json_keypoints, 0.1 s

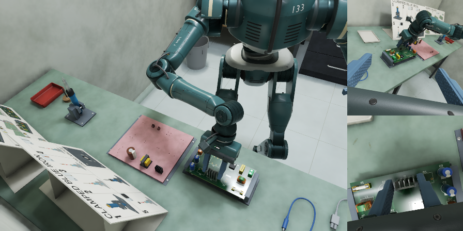R 570 -152 855, 34 -14 -93, -35 -94 1, 41. L 424 218 1039, 37 -90 -24, -91 -40 10, 110. Base. Camera 970 -136 1562, -64 -19 -74, -20 98 -8
{"right": {"points": [528.7, -135.5, 966.2, 580.5, -124.1, 854.4, 559.5, -180.8, 855.3]}, "left": {"points": [379.7, 326.3, 1067.6, 364.2, 192.5, 1045.3, 482.9, 244.1, 1032.8]}, "base": [0.0, 0.0, 0.000]}

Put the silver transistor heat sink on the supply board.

{"right": {"points": [528.8, -134.8, 966.2, 581.4, -120.9, 854.2, 558.4, -183.0, 855.3]}, "left": {"points": [379.6, 326.2, 1067.8, 364.2, 192.5, 1045.4, 482.9, 244.0, 1033.0]}, "base": [-0.1, 0.0, 0.000]}
